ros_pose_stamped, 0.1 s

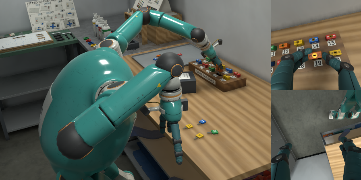R 203 -464 254, 0 0 -100, 0 100 0, 126, tips 0 -75 146, 12 74 147, -12 74 147. L 662 347 109, 56 16 -81, 5 -99 -16, 28, tips 0 23 145, 12 -17 145, -12 -26 147. Base. Camera 25 -1227 818, 10 89 -45, 99 -15 -8
right_pose: {position: {x: 0.2026, y: -0.4640, z: 0.2539}, orientation: {x: 0.000, y: -1.000, z: 0.000, w: 0.000}}
right_gripper: {position: 0.1261}
right_thumb: {thumb_x: 0.0000, thumb_y: -0.0749, thumb_z: 0.1456}
right_index: {index_x: 0.0115, index_y: 0.0736, index_z: 0.1467}
right_middle: {middle_x: -0.0115, middle_y: 0.0736, middle_z: 0.1467}
left_pose: {position: {x: 0.6615, y: 0.3471, z: 0.1092}, orientation: {x: -0.952, y: -0.001, z: -0.295, w: 0.084}}
left_gripper: {position: 0.0279}
left_thumb: {thumb_x: 0.0000, thumb_y: 0.0235, thumb_z: 0.1454}
left_index: {index_x: 0.0115, index_y: -0.0173, index_z: 0.1454}
left_middle: {middle_x: -0.0115, middle_y: -0.0257, middle_z: 0.1472}
base: {forward: 0.0000, left: 0.0000, turn_left: 0.000}

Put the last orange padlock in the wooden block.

right_pose: {position: {x: 0.2024, y: -0.4641, z: 0.2539}, orientation: {x: 0.000, y: -1.000, z: 0.000, w: 0.000}}
left_pose: {position: {x: 0.6616, y: 0.3472, z: 0.0964}, orientation: {x: -0.952, y: -0.003, z: -0.293, w: 0.084}}
left_gripper: {position: 0.0133}
left_thumb: {thumb_x: 0.0000, thumb_y: 0.0164, thumb_z: 0.1435}
left_index: {index_x: 0.0115, index_y: -0.0170, index_z: 0.1452}
left_middle: {middle_x: -0.0115, middle_y: -0.0146, middle_z: 0.1442}
